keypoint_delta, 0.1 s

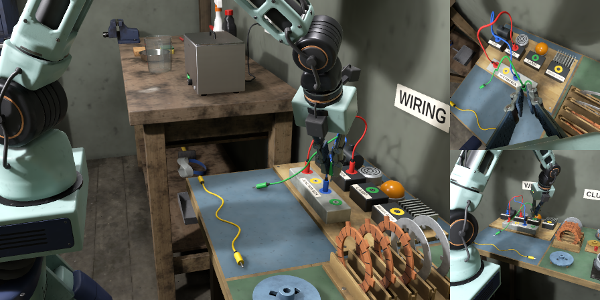R 203 374 797, 23 89 38, 85 1 -52, 10. Base. Camera 516, 0 39 92, 100 1 0

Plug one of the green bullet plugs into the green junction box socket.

R505524496523482521506482532
